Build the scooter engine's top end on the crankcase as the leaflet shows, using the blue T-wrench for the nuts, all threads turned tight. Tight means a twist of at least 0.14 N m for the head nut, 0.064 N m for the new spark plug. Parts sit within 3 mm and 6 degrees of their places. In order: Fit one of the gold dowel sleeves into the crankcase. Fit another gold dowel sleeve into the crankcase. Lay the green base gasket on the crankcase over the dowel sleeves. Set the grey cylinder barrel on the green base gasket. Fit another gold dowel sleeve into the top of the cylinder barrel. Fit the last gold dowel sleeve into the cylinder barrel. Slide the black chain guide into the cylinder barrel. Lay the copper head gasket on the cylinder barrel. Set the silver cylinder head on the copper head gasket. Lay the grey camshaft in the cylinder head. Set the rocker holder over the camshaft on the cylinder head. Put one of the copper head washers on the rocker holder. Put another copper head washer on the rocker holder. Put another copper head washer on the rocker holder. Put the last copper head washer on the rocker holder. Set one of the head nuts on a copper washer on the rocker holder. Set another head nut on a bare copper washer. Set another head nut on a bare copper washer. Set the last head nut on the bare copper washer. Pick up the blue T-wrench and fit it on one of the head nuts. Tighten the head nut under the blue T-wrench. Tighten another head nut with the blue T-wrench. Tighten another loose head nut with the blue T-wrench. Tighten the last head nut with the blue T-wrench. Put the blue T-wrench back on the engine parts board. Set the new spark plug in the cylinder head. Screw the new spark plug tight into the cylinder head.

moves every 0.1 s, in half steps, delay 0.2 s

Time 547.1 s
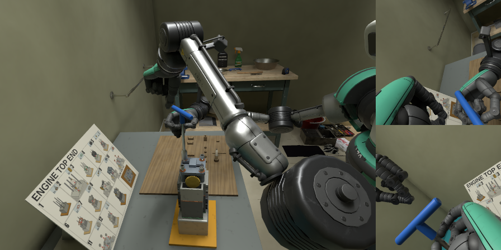C526 R495573392517503401402496483002t519535606i519558606m507545563r490543556l478542551e591597453 L486549390492598516545517412000t512458622i519449625m506456569r490459561l479460555e535549298

R502500500497512494500i500501500m500500502r500499501l500499501 L502538500
R502500500497512494500t499500500m500499503r500499502 L500534502
Ri500501501m500499504r500499504l501499503 L494522520
Rm500499504r500499504l501499504 L489508537
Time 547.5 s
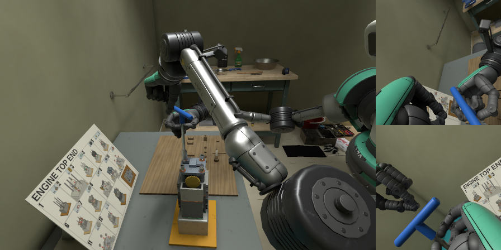C526 R494573392510501400400499490002t519534606i519559606m507544564r490542556l478541551e595598456 L486556391492598516545517412000t512458622i519449625m506456569r490459561l479460555e535553296

Rm500500504r500499504 L497500547e498484541
Rt500499500i500501500m500500504r500499503l500499502 L507498549
Rl500500502 L528498552
Rr500500502 L546500550
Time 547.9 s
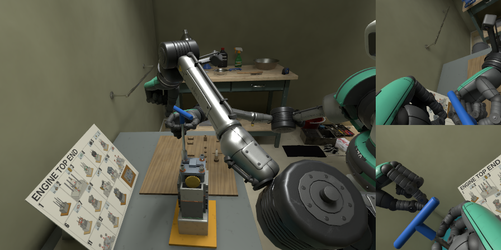C526 R494573392508500400400500492002t518534606i519560607m507543570r490541561l478540555e595598456 L485558398493599515545517412000t512458622i519449625m506456569r490459561l479460555e534551304

Rm499500501r500500502l500500502 L563498531
R500498500 L572498505
Rm500500501 L568500473t502498500e501502451
Rt499501499l501500500 L557500446
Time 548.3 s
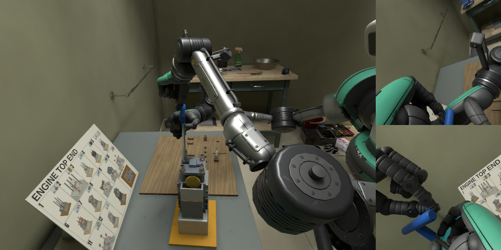C526 R494573392508500400400500492004t518533607i519560607m506543572r490541564l478540558e595598456 L495557407492598516545517412000t511458622i519449625m506456569r490459561l479460555e534552305

L531500429
Rt500501500 L504500424
Rm500500501r500500501l500500501 L472500430
L448498443
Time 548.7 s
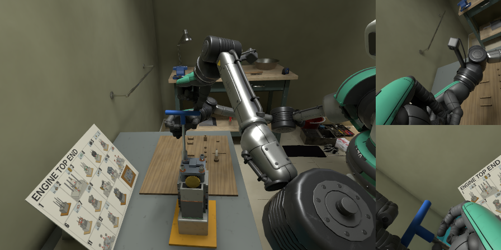C526 R494573392508500400400500492003t517534606i519561607m507543572r490541564l479540558e595598456 L505558395491598516545518412000t512458623i519449625m506456569r490459561l479460555e536554291

Rt500499500m500500501 L433500468
Rr500500501 L426500494
L430500526i501505498
L442498550t504483493i502517492e490484567
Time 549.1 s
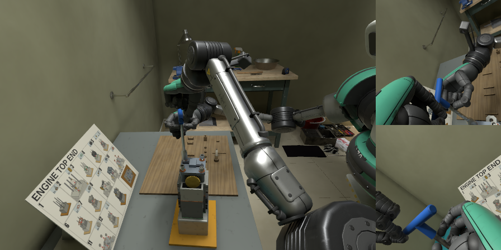C526 R494573392508500400400500492003t518534606i519561607m507543573r490541565l479539559e595598456 L494558385492598516545518412000t512458623i519449625m506456569r490459561l479460555e536555289

L468498567t506469484i505530482m500500499r500500499l500500499e493478571
Rm500501501 L491498573t509462478i509535476m500500497r500499497l500499498e498484564
L501498549i508532478e501490536
Lt510477486i504515489m500500497r500499497l500499498e500496512
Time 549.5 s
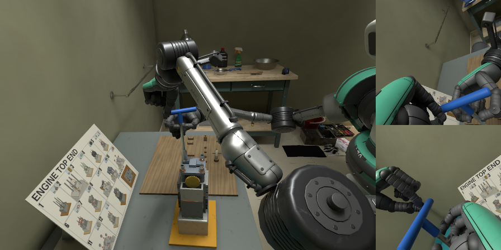C526 R494573392508500400400500492004t518533606i519561607m507543573r490541566l479540559e595598456 L483558396493599515545517412000t508448619i519463619m506456568r490459560l478460554e534552304

Lt510478487m500500498l500499498
L502500498t509484492i503508495m500500497r500499498l500499498
Lt507492497i501502499m500500497r500499498l500499498
L500500502m500500497r499499498l500499498
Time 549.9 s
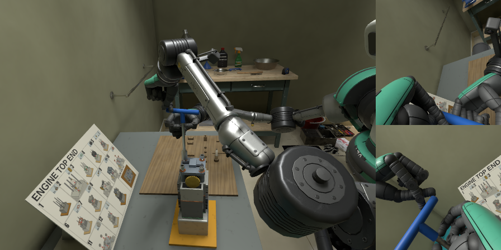C526 R494573392508500400400500492004t518533606i519561607m507544574r490541566l479540559e595598456 L484557400493598516545517412000t509442616i520469616m506453566r490457557l478458552e535551305

R500500502 Li502505497
R500500502 L500500502t507497500i501500500
Ll501501501
Lt508495499m500502499r500500501
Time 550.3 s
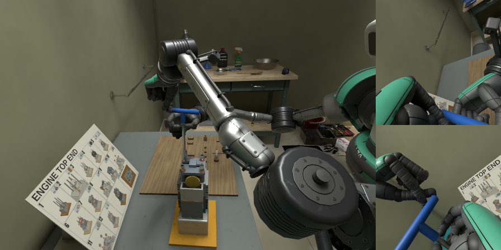C526 R494573392508500400400500492004t518533606i519561607m507544574r490541566l479540559e595598456 L484558401492598516545517412000t509444617i520466618m506452564r489456555l478457550e534551305

Li501502499
Lt508493498
hold
hold
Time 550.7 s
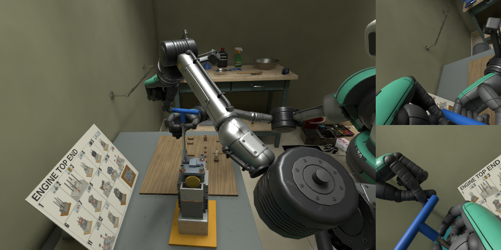C526 R494573392508500400400500492004t518533606i519561607m507544574r490541566l479540559e595598456 L484558401492598516545517412000t508446619i520465619m506454564r490457556l478458551e535551306

hold
hold
hold
hold
hold
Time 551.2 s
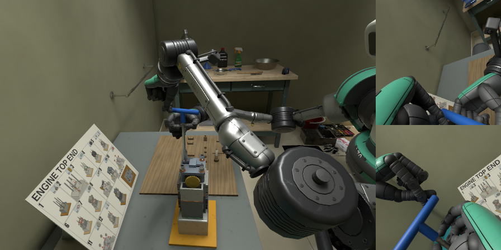C526 R494573392508500400400500492004t518533606i519561607m507544574r490541566l479540559e595598456 L484558401492598516545517412000t508446619i520464619m506454564r490457556l478458551e535551306

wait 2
L525498524
L551498543
L570500536t509490497i501505498
Rt500501500 L578500512t509486494i502509495m500501499
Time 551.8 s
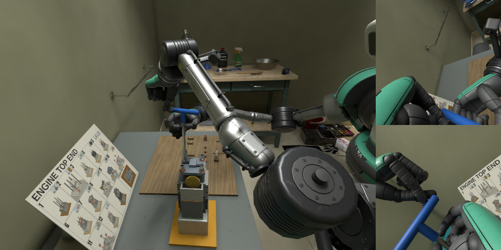C526 R494573392508500400400500492004t518533606i519561607m507544574r490541566l479540559e595598456 L487558404492598516545517412000t508446619i519464619m506454564r490457556l478458551e535551307

L576500482t507511505i497486506l500500501
Rt500504497 L566502459t511479489i505521486e503502440
L541504437t511475485i506526481
Rt500504497 L512500424t512471482i507527478l501500500
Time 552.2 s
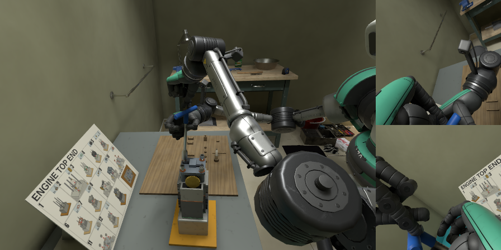C526 R494573391508500400400500492007t518530609i519561607m507544574r490541566l479540559e595598456 L501557403492598516545518412000t508448620i518459622m506454564r490457556l478458551e535552299

Rt500501500 L478500427t507513505i497482507m500503503r500502504l501502503
Rt500499500 L452498438i496477511m500503506r500503506l501502505
Rt500499501 L431502460t508491495i501500500m500503504r500501503l501501503
L420502487t506496499i501502499m500500498r500499497l500499498
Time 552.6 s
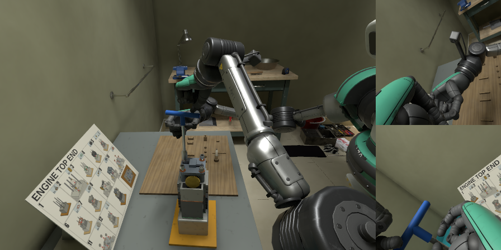C526 R495573392508500400400500492003t518535606i519561607m507544574r490541566l479540559e595598456 L502557389492598516544518412000t508445618i520466618m506454565r490458558l478459553e537554287

Ri499499501 L422502517t504511504i499486506m500500497r500499497l500499498
Ri499501503 L434502541t504511504i500487506m500500499l500499498
L461502562m500501501r500500501l501500500
Ri499504504 L486502574t505502502i502495502m500501503r500501502l501501502
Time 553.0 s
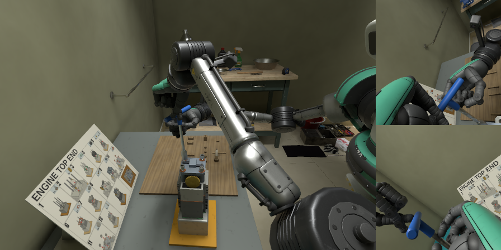C526 R494573393508500400400500492002t518534607i519558605m507544574r490541566l479540559e595598456 L487557389493599516545517412000t508449620i519462620m506455564r490458558l478459553e535553296

Ri498506505 L516502574t505500501i500492503m500501504r500501503l501501503e500484553
Ri499503502 L542502561t505499501i500495503
Ri500500499 L564498537t505499501i500497502m500500502r500500502
L576496514t506498500i500499500r500500501
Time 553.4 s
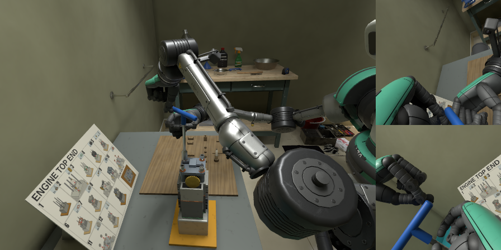C526 R494573392508500400400500492004t518533607i518562609m507544574r490541566l479540559e595598456 L486558404493599515545517412000t509450620i520460621m506456568r490459561l479460555e535551307

Ri500499499 L574498482t506496499i500504497
Rt500501499 L563500457t506495499i500505498
L539500436t506495499i500505498r500500499e505506432
L514500424t505502501i499497501m500500497r500500497l500500498
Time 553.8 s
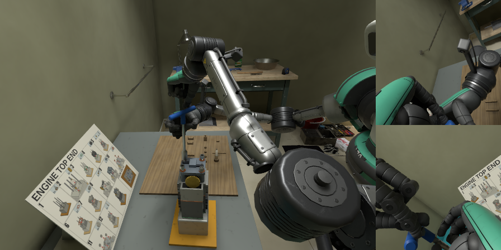C526 R494573392508500400400500492004t518533607i518561608m507544574r490541566l479540559e595598456 L502558404492598516545518412000t510449620i520460621m506456569r490459562l479460556e535552299

L484500426t504504502i498496502
L457500437t506498500i500500501m500500499r500499499
L435500459t507489496i502508496
L423500482t505508503i498491503m500500502r500500502l500500501
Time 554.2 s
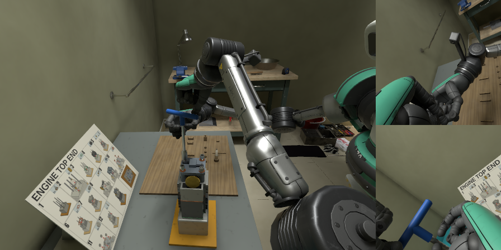C526 R494573392508500400400500492004t518534606i518561608m507544574r490541566l479540559e595598456 L503558390492598516545518412000t509450621i519459622m506456567r490459559l478460554e537554287

L425500514t507508504m500501504r500501503l501501503
L436500541t509489496i502510495m500501502r500501502l501500502
Ri500499500 L461500562t508493498i501506497e493480569
L486498574t507501501i500498501m500500498r500499498l500499498
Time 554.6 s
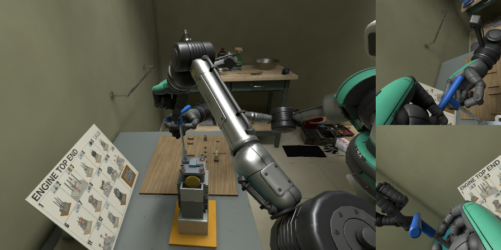C526 R494573392508500400400500492004t518534606i518561608m507544574r490541566l479540559e595598456 L487558388493599516545517412000t508451621i518459622m506456570r490459562l479461556e535554295

L516496574t506503502i500495502
L541500566i500496502l500500499
L563498543i500494503
L575498518t505502501
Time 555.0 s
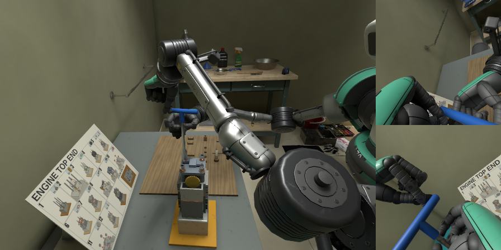C526 R494573392508500400400500492003t518534606i518561608m507544574r490541566l479540559e595598456 L485558401493599515545517412000t508451622i519460621m506456568r490458560l479460555e535551306

L575500488t505506502i500491503m500500502r500501502l500501502
L569500465t505502501i501499500e502502445
L546500442m500500501r500500501l500500501
Rt500503498 L519500427t504506503i499492503
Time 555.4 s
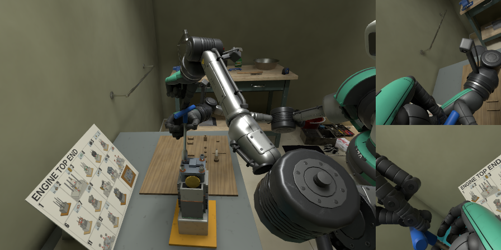C526 R494573391508500400400500492005t518532607i518561608m507544574r490541566l479540559e595598456 L499558405492598516545518412000t508451622i519456623m506456569r490459561l478460555e534552303

Rt500501500 L488500425t505505502m500500502r500500502l501500501
L461500432t505505502i498492503m500500503r500501503l501500502
L438500455m500500503l500501503
Rt500499500 L425500480m500500502r500500502
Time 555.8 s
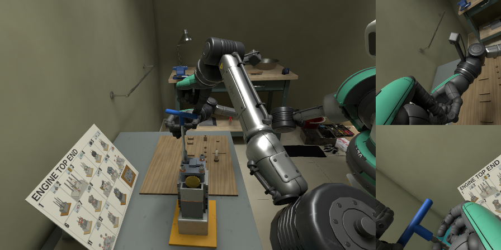C526 R494573392508500400400500492003t518534606i518561608m507544574r490541566l479540559e595598456 L503558390492598516545518412000t509453622i519455624m506456571r490459563l479460557e537554287

L425500512t506504502l500500501
L436498539t507487495i503514493m500500497r500500497l501499498e492484554
L460498558t506496499i501505498
L484498566t506500500i501499500m500500497l501500497
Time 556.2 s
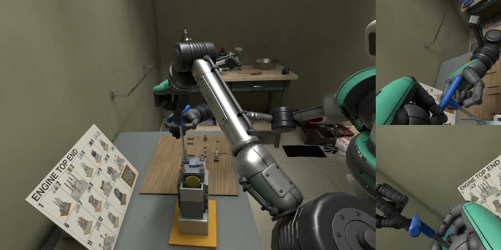C526 R494573392508500400400500492004t518533606i518561608m507544574r490541566l479540559e595598456 L488558388493599516545517412000t508453622i518455624m506456573r490460565l479461559e535553294

L498500545i501498501m501500497r500500497l500500498
Lt505505502i500491503m500500499r500499499
L502498500t505500501i501496502m500500499
Lt504504501i500493502m500500502r499500502l500500501
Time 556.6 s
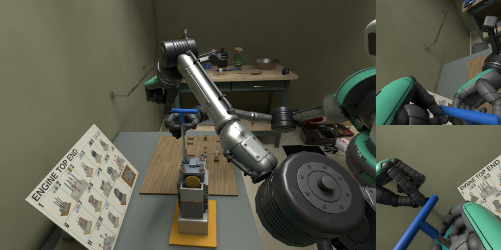C526 R494573392508500400400500492004t518533606i518561608m507544574r490541566l479540559e595598456 L484558399493599515545517412000t508453622i519457623m506456569r490460561l479460556e535551303

Lt504504502m500500503r499500503l500500502
Rm499499500 L500500502t504501500i501497501m500500503l500500503
Lm500500501r501500500l501500500
Lm500500498r500500498
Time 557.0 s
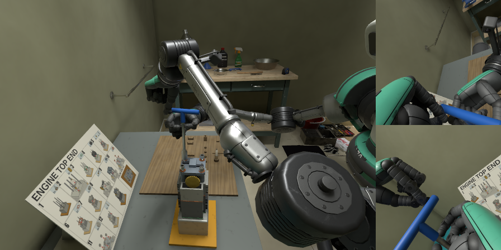C526 R494573392508500400400500492004t518533606i518561608m507544574r490541566l479540559e595598456 L484558398492598516545517412000t509454622i519455623m506456571r490459563l479460557e535551303

Lt503501501l500500498
Lm500500498r500500498
Ll500500499
Lm500500499r500499499
hold
